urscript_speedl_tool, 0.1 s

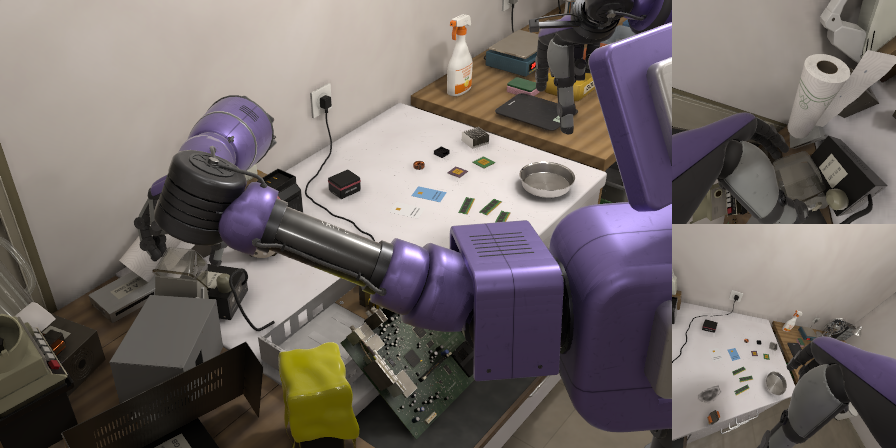R 436 818 1577, 0 100 0, -6 0 100, 122, tips 26 -19 216, 27 183 217, 11 76 130, -17 70 116, -37 68 105. L -391 1058 1408, -9 91 -40, 96 -2 -27, 111, tips 27 -12 218, 41 -150 220, 11 -149 220, -17 -70 116, -37 -68 104. Camera 1236, -3 58 81, 100 5 0

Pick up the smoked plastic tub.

speedl(in_tool([0.000, 0.000, 0.000, 0.00, 0.00, 0.00]), a=5) # right
rq_move(70) # right
set_thumb([0.000, 0.000, 0.000]) # right
set_index([0.000, 0.000, 0.000]) # right
set_middle([0.000, 0.000, 0.000]) # right
set_ring([0.000, 0.000, 0.000]) # right
set_little([0.000, 0.000, 0.000]) # right
speedl(in_tool([-0.006, 0.004, 0.076, 0.00, 0.00, 0.00]), a=5) # left
rq_move(91) # left
set_thumb([0.000, -0.066, 0.000]) # left
set_index([0.000, 0.033, 0.000]) # left
set_middle([-0.001, 0.027, -0.010]) # left
set_ring([0.003, -0.003, -0.015]) # left
set_little([0.000, 0.000, 0.000]) # left
